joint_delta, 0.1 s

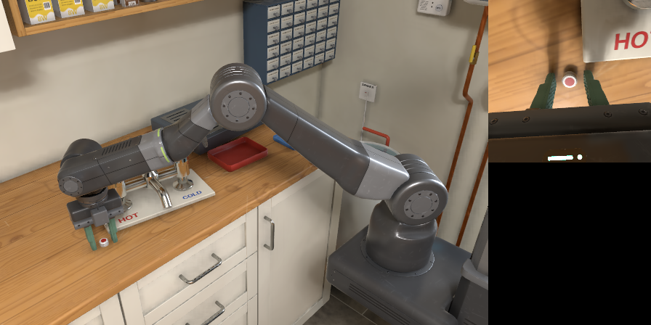R joints -51 64 43 0 72 62, 552 496 12, 0 0 -100, -19 -98 0, 39. Torso joints 484. Camera -264 785 708, 63 -58 -52, -68 -73 -2

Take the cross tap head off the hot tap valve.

R500498500500502500500
